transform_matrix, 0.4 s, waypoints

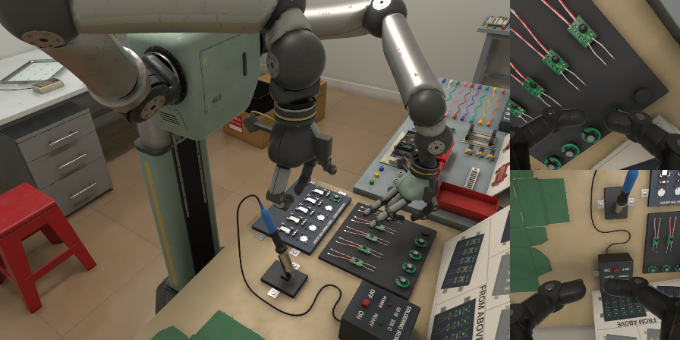R 467 -264 311, 1 0 -100, 1 100 0, 16, tips 0 -18 129, 23 99 133, 0 16 131, -23 99 133. L 601 84 54, -4 -3 -100, 77 64 -5, 16, tips 0 18 129, 23 -101 131, 0 -16 131, -23 -102 129. Base. Camera 698 -694 711, -48 67 -57, 83 56 -4
right matrix: -1.000 0.009 0.010 0.467 0.009 1.000 0.002 -0.264 -0.010 0.002 -1.000 0.311; gripper: 0.016; thumb: 0.000 -0.018 0.129; index: 0.023 0.099 0.133; middle: 0.000 0.016 0.131; ring: -0.023 0.099 0.133
left matrix: -0.639 0.768 -0.040 0.601 0.769 0.638 -0.033 0.084 0.000 -0.051 -0.999 0.054; gripper: 0.016; thumb: 0.000 0.018 0.129; index: 0.023 -0.101 0.131; middle: 0.000 -0.016 0.131; ring: -0.023 -0.102 0.129
base: 0.000 0.000 0.000

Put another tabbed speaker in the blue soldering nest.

right matrix: -1.000 0.009 0.009 0.467 0.009 1.000 0.002 -0.265 -0.009 0.002 -1.000 0.311; thumb: 0.000 -0.018 0.128; index: 0.023 0.103 0.128; ring: -0.023 0.103 0.128
left matrix: -0.488 0.872 -0.037 0.647 0.873 0.488 -0.020 0.076 0.000 -0.042 -0.999 0.046; gripper: 0.015; thumb: 0.000 0.017 0.129; index: 0.023 -0.103 0.129; middle: 0.000 -0.015 0.131
